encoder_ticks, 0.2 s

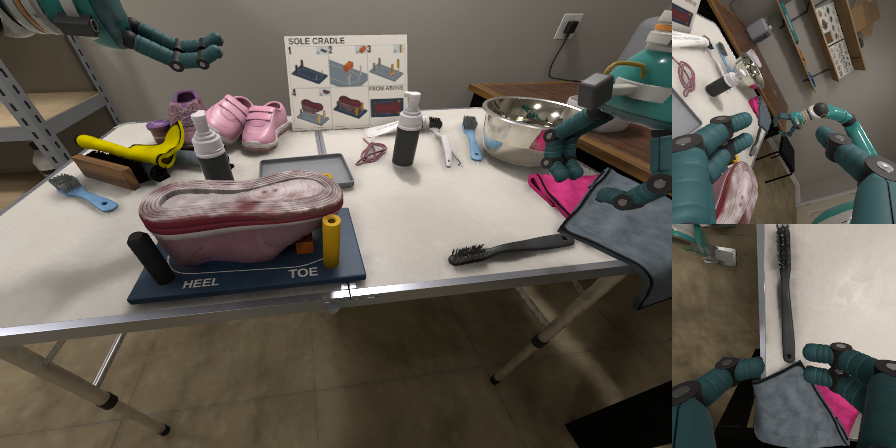R joints 88 85 -92 112 -92 62 -141, 427 -343 111, 0 0 -100, 99 12 0, 33, tips 0 -26 130, 12 24 131, -12 25 131. L joints 58 32 -5 62 -64 82 -106, 595 111 279, 5 -100 -7, -49 -8 87, 63, tips 0 41 145, 12 -39 147, -12 -39 146. Torso joints 446. Base. Head -6 41. Camera 189 -9 293, 75 -8 -66, -10 -99 0
3053,3018,997,3318,1004,2758,449,33,0,-26,130,12,24,131,-12,25,131,2708,2417,1991,2758,1323,2985,837,63,0,41,145,12,-39,147,-12,-39,146,446,0,0,2048,1980,2518

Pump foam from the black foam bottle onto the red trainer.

3053,3018,997,3318,1004,2758,449,39,0,-30,134,12,30,136,-12,30,136,2708,2418,1990,2760,1321,2984,838,64,0,41,145,12,-39,146,-12,-40,146,446,0,0,2048,1980,2518
